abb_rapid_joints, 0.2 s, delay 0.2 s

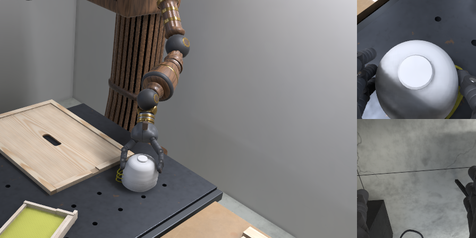R joints 53 0 62 0 -114 -90, 698 -237 255, 0 0 -100, 0 100 0, 126, tips 0 -75 145, 23 74 147, 0 74 147, -23 74 147. L joints 13 42 57 15 -37 120, 578 739 65, 52 50 -69, 63 -77 -9, 103, tips 0 61 145, 23 -59 146, 0 -60 147, -23 -59 146. Torso joints 917. Camera 1531 1576 942, -70 -53 -47, -66 74 15
T_ROB_R: MoveAbsJ [52.6,0.1,61.6,0.0,-114.2,-90.0], vmax, fine, tool0;
T_ROB_R: g_MoveTo 126.1;
T_ROB_R: Set_thumb [0.0,-75.3,145.1];
T_ROB_R: Set_index [23.0,73.6,146.7];
T_ROB_R: Set_middle [0.0,73.6,146.7];
T_ROB_R: Set_ring [-23.0,73.6,146.7];
T_ROB_L: MoveAbsJ [12.9,42.5,57.1,15.3,-37.2,120.5], vmax, fine, tool0;
T_ROB_L: g_MoveTo 103.2;
T_ROB_L: Set_thumb [0.0,61.3,144.7];
T_ROB_L: Set_index [23.0,-59.0,146.3];
T_ROB_L: Set_middle [0.0,-59.5,146.9];
T_ROB_L: Set_ring [-23.0,-59.4,146.4];
Set_torso [916.6];

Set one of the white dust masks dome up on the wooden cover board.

T_ROB_R: MoveAbsJ [52.8,0.0,61.3,0.0,-114.1,-90.0], vmax, fine, tool0;
T_ROB_L: MoveAbsJ [10.3,46.1,64.5,17.7,-42.6,122.7], vmax, fine, tool0;
T_ROB_L: g_MoveTo 102.1;
T_ROB_L: Set_thumb [0.0,60.3,144.9];
T_ROB_L: Set_index [23.0,-58.6,146.3];
T_ROB_L: Set_middle [0.0,-59.3,146.6];
T_ROB_L: Set_ring [-23.0,-56.8,147.1];
